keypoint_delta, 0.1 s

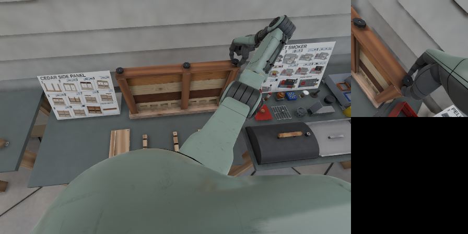R 304 596 676, -1 100 0, -44 0 90, 22, tips 20 27 149, 20 85 150, 8 53 90, -13 49 79. Base. Head -24 60. Camera 1688, 0 87 50, 100 0 0

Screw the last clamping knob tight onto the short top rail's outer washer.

R499500499499500505502500496t499500500i500500500m500500500r500500500 B500500500
